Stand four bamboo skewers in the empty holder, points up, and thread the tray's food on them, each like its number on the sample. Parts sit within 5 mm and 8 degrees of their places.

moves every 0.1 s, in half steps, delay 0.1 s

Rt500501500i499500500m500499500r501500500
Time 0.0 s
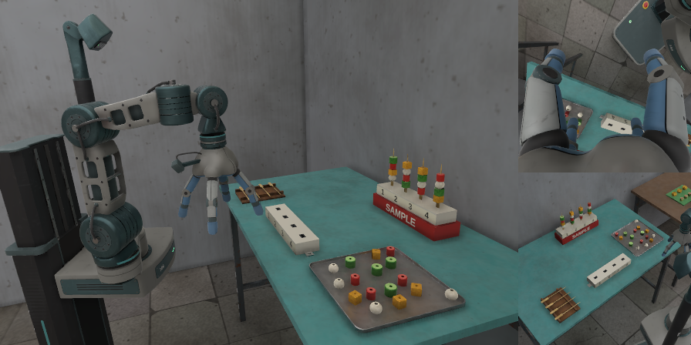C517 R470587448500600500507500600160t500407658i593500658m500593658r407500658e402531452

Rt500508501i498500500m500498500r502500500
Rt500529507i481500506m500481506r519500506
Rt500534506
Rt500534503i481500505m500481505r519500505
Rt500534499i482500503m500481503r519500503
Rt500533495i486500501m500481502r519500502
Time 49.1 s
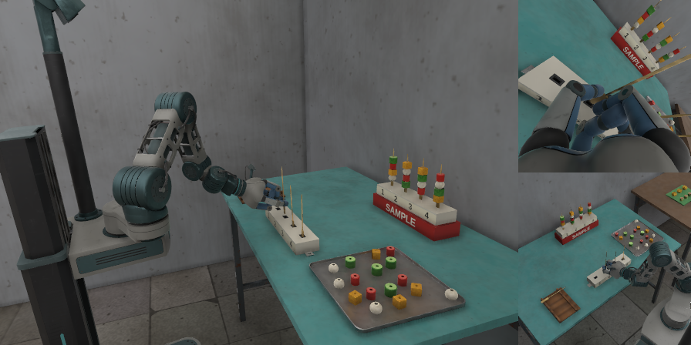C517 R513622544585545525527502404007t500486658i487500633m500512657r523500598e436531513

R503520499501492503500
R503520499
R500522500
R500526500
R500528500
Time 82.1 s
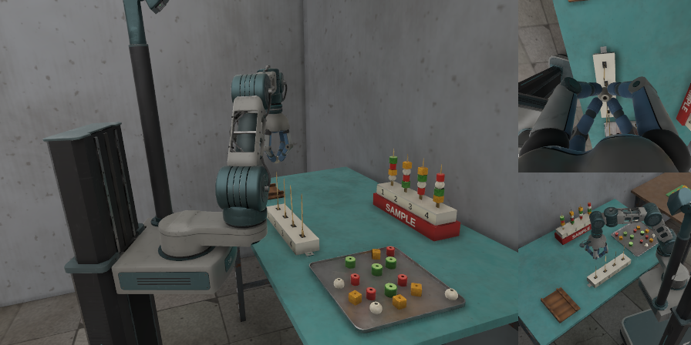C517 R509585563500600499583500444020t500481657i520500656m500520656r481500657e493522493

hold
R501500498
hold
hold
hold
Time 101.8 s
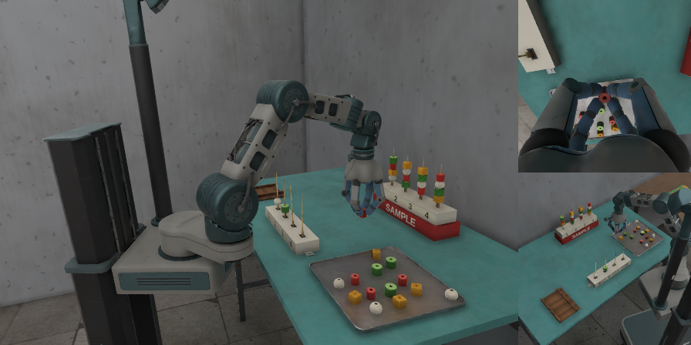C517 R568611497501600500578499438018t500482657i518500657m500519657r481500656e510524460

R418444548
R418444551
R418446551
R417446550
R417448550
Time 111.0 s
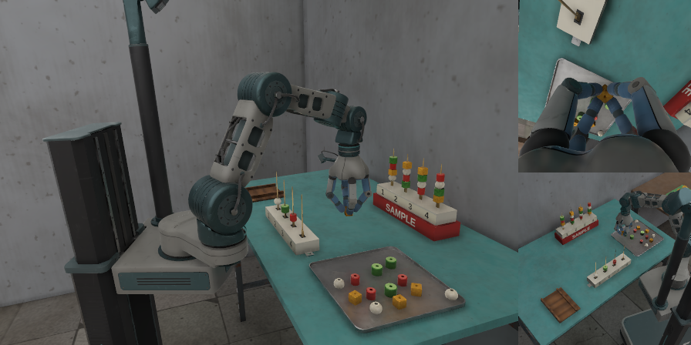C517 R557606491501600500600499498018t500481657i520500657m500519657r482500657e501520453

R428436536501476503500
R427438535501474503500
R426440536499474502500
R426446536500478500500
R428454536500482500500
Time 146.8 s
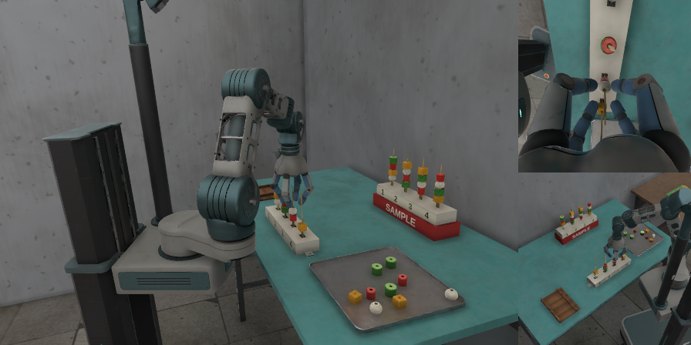C517 R520611525500600501591500459040t500470657i529500657m500529657r470500657e490517465

R513400482
R532428458i501500500
R554460433
R566490417
R567510415
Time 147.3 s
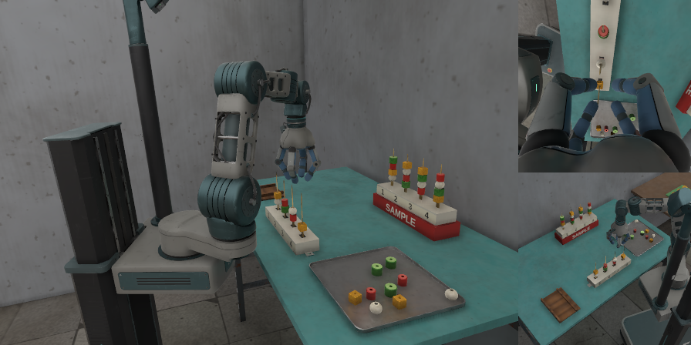C517 R527590517500600501591500459042t500469657i530500657m500530657r469500657e488513456

R566524417
R565532419
R563540420
R562546421
R560554425e527518487
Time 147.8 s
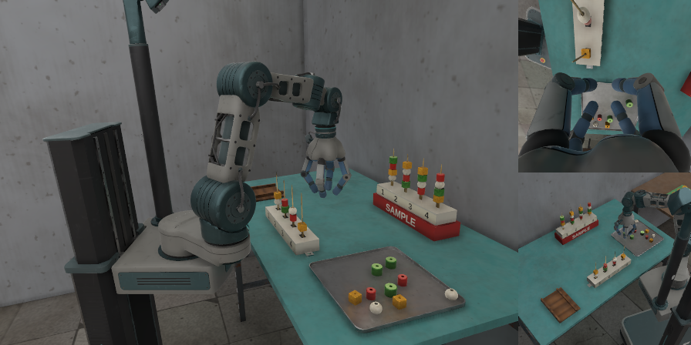C517 R545596495500600501591500459042t500469657i530500657m500530657r469500657e491514449

R557560428e531524487
R556562429
R555562431
R555564431
R552566432
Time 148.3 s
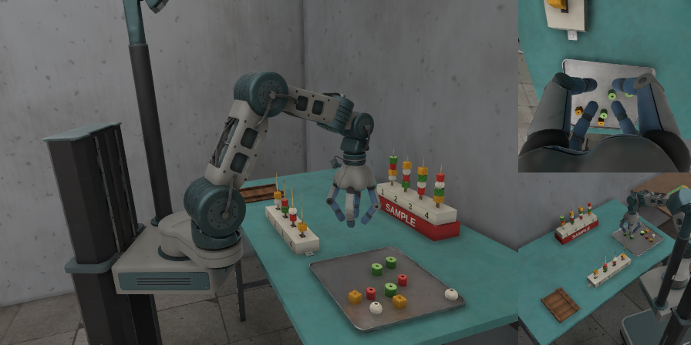C517 R560612476500600500591500459042t500469657i530500657m500530657r469500657e500520446

R545568442
R538570456
R522560473
R511544488
R503524495
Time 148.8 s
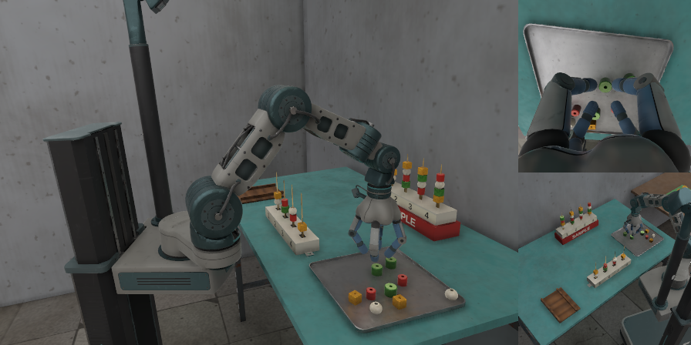C517 R571630462500600500591501459042t500469657i530500657m500530657r469500657e512528444

hold
hold
R499498502
hold
hold
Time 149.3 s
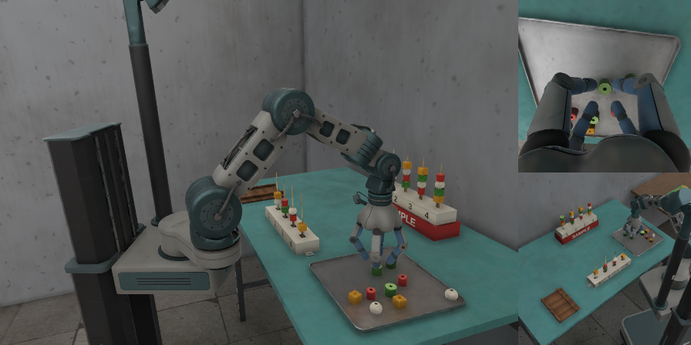C517 R571633461500600500591500459042t500469657i530500657m500530657r469500657e513529444

hold
R499500502
hold
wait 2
R502514501499500502500
R503530499
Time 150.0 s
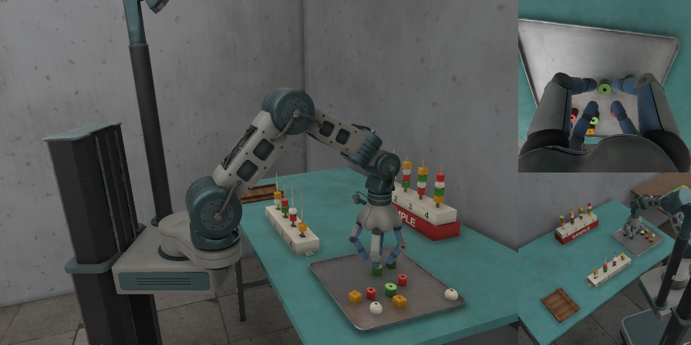C517 R571633462500600500591500459042t500469657i530500657m500530657r469500657e513529444

R503536499
R500528500
R497516501
hold
hold
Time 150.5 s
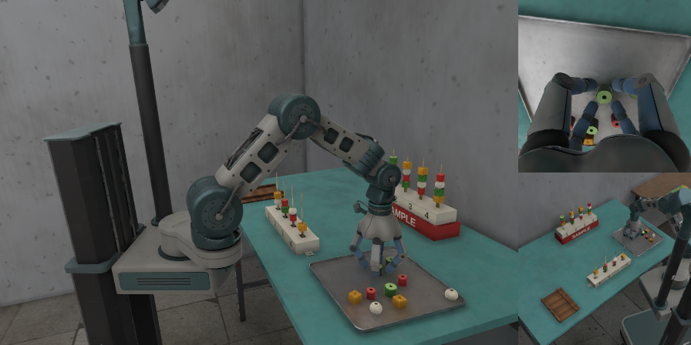C517 R572640462500600500591500459042t500469657i530500657m500530657r469500657e516532445

R500500500
Rt500505500i495500500m500496500r504500500
Rt500509500
Rt500504500m500496500
Rt500504500i495500500m500496500r504500500
Ri496500500m500496500r504500500
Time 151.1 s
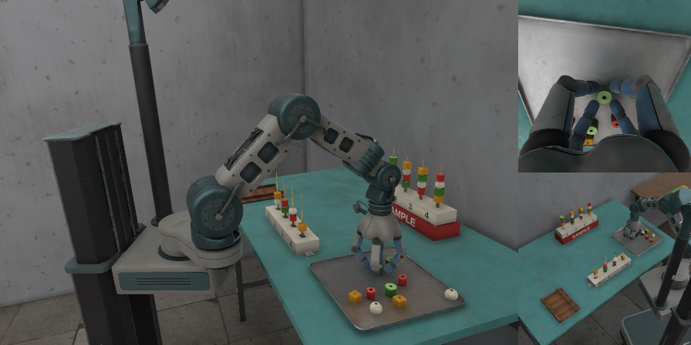C517 R572640462500600500591500459032t500476657i526500657m500526657r473500657e516532445

Rm500496500r504500500
Rm500498500r501500500
Rt500504499i493500498m500494498r506500498
R500496500t500506498i491500496m500492496r508500497
R500480500
R500456500m500492497r507500497
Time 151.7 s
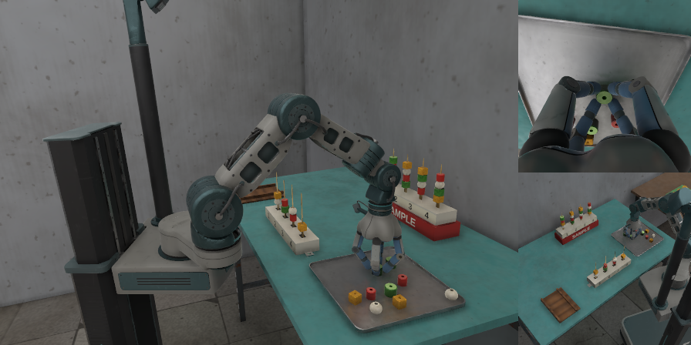C517 R572640462500600500591500459024t500479657i521500657m500522657r478500657e516532445

R492430507m500493497
R482414518e456470494
R464414536e448464501
R448424550e445464506
R441434560
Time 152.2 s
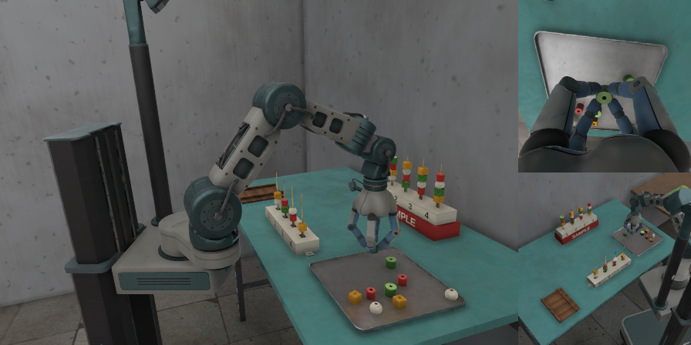C517 R567622465500600500591500459023t500479657i520500656m500521656r478500657e507524444

R438436561
R436436560
R437436562
R437436562
R437438562
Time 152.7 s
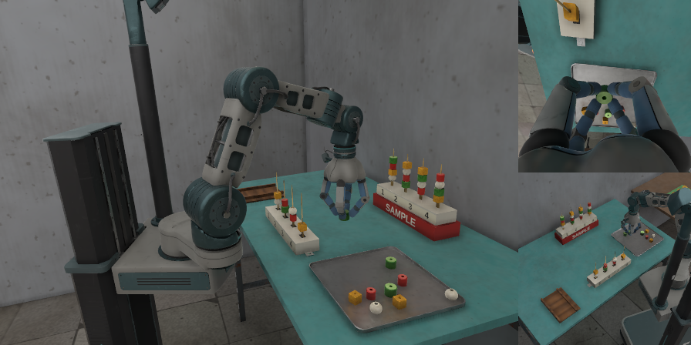C517 R551604481500600500591500459023t500479657i520500656m500521656r478500657e493516446

R436440564
R436442564
R435448563
R438454561
R451470549
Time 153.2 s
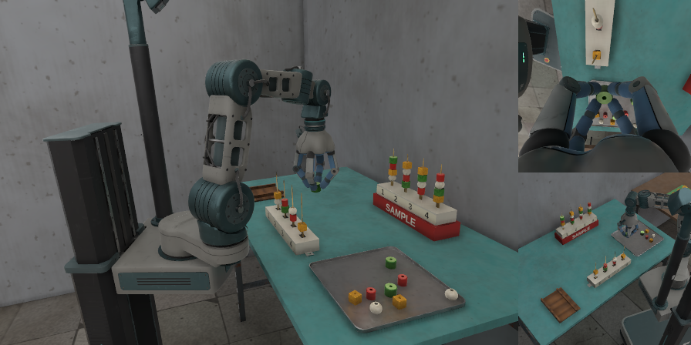C517 R534588498500600500591500459023t500479657i520500656m500521656r478500657e485513446

R465486534
R482496518
hold
hold
hold
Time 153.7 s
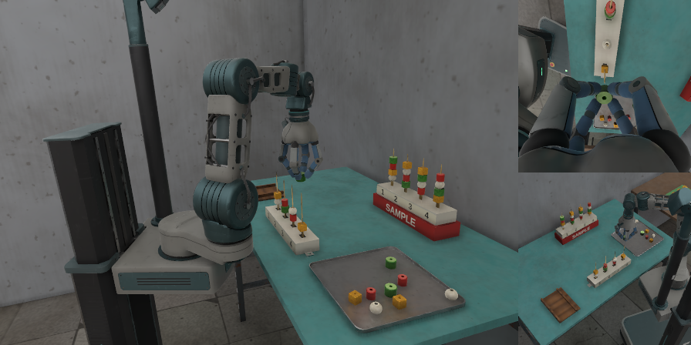C517 R526584506500600500591500459023t500479657i520500656m500521656r478500657e484512448

hold
hold
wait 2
R500516500
R500532500501500498500
R500542500
